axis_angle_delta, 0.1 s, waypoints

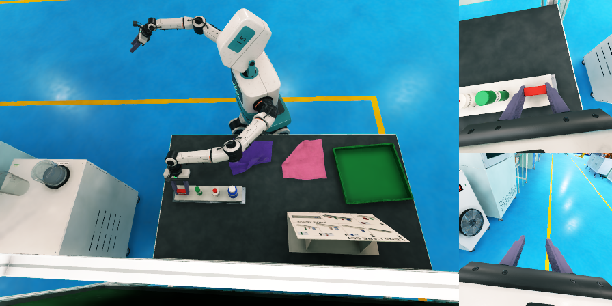R 698 -654 182, 75 -23 -62, -29 -96 1, 55. L 624 434 65, 14 39 -91, 94 -34 0, 52. Base. Camera 383 887 1375, -6 -41 -91, -95 31 -8

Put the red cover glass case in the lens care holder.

right position: -0.9 1.7 -0.4; rotation: 0.01 0.33 0.94 4.1
left position: 0.0 0.0 0.0; rotation: -0.48 0.88 0.07 0.2; gripper: 7.1
base: 0.0 0.0 0.0
